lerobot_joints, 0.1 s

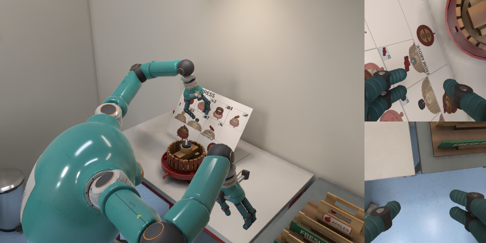R joints 143 104 -97 129 99 -86 115, 432 -320 178, 31 -6 -95, 45 -87 20, 59, tips 0 -39 145, 12 37 146, -12 38 146. L joints 113 89 -56 114 99 -96 59, 489 276 219, 31 -1 -95, -95 -8 -31, 44, tips 0 31 146, 12 -30 147, -12 -30 147. Torso joints 399. Base. Camera 81 -932 882, 23 84 -49, 97 -24 4
{"right_j1.pos": 143.2, "right_j2.pos": 103.9, "right_j3.pos": -97.0, "right_j4.pos": 129.0, "right_j5.pos": 99.1, "right_j6.pos": -85.9, "right_j7.pos": 114.6, "right_grip.pos": 47, "right_thumb_x.pos": 0.0, "right_thumb_y.pos": -39.0, "right_thumb_z.pos": 145.2, "right_index_x.pos": 11.5, "right_index_y.pos": 37.5, "right_index_z.pos": 146.4, "right_middle_x.pos": -11.5, "right_middle_y.pos": 37.7, "right_middle_z.pos": 146.5, "left_j1.pos": 112.8, "left_j2.pos": 88.8, "left_j3.pos": -56.3, "left_j4.pos": 114.5, "left_j5.pos": 99.4, "left_j6.pos": -96.3, "left_j7.pos": 59.0, "left_grip.pos": 35, "left_thumb_x.pos": 0.0, "left_thumb_y.pos": 30.7, "left_thumb_z.pos": 145.6, "left_index_x.pos": 11.5, "left_index_y.pos": -30.4, "left_index_z.pos": 146.8, "left_middle_x.pos": -11.5, "left_middle_y.pos": -30.3, "left_middle_z.pos": 146.8, "t1.pos": 399.5, "forward.pos": 0.0, "left.pos": 0.0, "turn_left.pos": 0.0}

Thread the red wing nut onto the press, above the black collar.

{"right_j1.pos": 143.2, "right_j2.pos": 103.8, "right_j3.pos": -97.0, "right_j4.pos": 129.0, "right_j5.pos": 99.1, "right_j6.pos": -86.0, "right_j7.pos": 114.6, "right_grip.pos": 48, "right_thumb_x.pos": 0.0, "right_thumb_y.pos": -39.2, "right_thumb_z.pos": 145.3, "right_index_x.pos": 11.5, "right_index_y.pos": 37.8, "right_index_z.pos": 146.5, "right_middle_x.pos": -11.5, "right_middle_y.pos": 38.5, "right_middle_z.pos": 146.5, "left_j1.pos": 108.9, "left_j2.pos": 98.3, "left_j3.pos": -53.9, "left_j4.pos": 117.2, "left_j5.pos": 103.4, "left_j6.pos": -95.9, "left_j7.pos": 32.9, "left_grip.pos": 34, "left_thumb_x.pos": 0.0, "left_thumb_y.pos": 30.5, "left_thumb_z.pos": 145.5, "left_index_x.pos": 11.5, "left_index_y.pos": -29.7, "left_index_z.pos": 146.4, "left_middle_x.pos": -11.5, "left_middle_y.pos": -29.7, "left_middle_z.pos": 146.4, "t1.pos": 399.5, "forward.pos": -0.1, "left.pos": 0.1, "turn_left.pos": 0.0}
